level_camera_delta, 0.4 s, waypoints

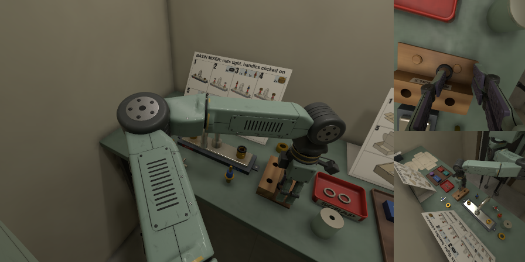R 262 483 313, 0 100 0, -30 0 -95, 48. Base. Head 31 40. Camera 523, 0 64 77, 100 0 0

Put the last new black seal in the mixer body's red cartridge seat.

R500504498500500500500 B500500500
